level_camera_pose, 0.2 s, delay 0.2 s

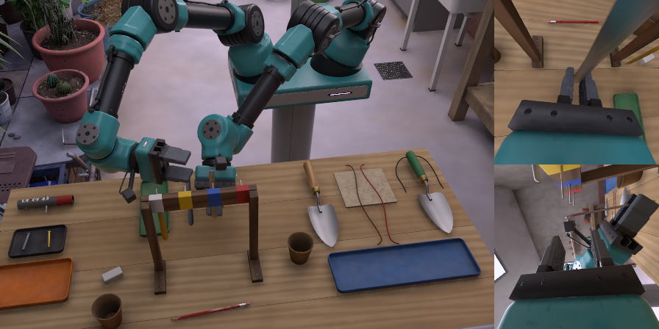R -148 748 777, 97 0 -25, 0 100 0, 45. L -85 864 746, -4 57 -82, -100 -1 4, 13. Camera 1784, -1 69 72, 100 1 0
R463687444597500475500600500045 L479716437496557418400499504013

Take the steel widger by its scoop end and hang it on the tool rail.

L479717434496557418400499504000
